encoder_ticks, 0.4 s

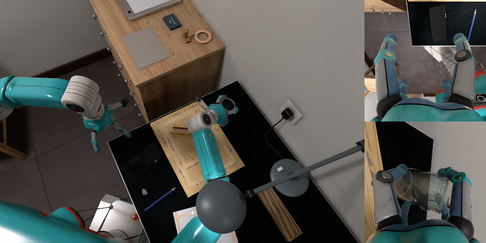R joints 52 38 -37 75 9 -71 117, 698 -370 92, 71 -39 -58, -5 -86 51, 79, tips 0 -52 123, 41 0 123, 0 40 123, -51 0 123. L joints 101 24 -61 85 -82 103 -6, 419 -12 269, 0 0 -100, 0 -100 0, 126, tips 0 73 123, 73 0 123, 0 -73 123, -73 0 123. Torso joints 369. Camera 224 -321 956, 39 12 -92, 29 -96 0
2635,2479,1626,2898,2145,1238,3380,79,0,-52,123,41,0,123,0,40,123,-51,0,123,3196,2317,1354,3017,1119,3221,1982,126,0,73,123,73,0,123,0,-73,123,-73,0,123,369

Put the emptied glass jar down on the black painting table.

2593,2491,1586,2849,2023,1384,3393,64,-1,-41,123,35,-3,123,-6,31,122,-35,-3,122,3197,2317,1354,3017,1119,3222,1982,126,0,73,123,73,0,123,0,-73,123,-73,0,123,369
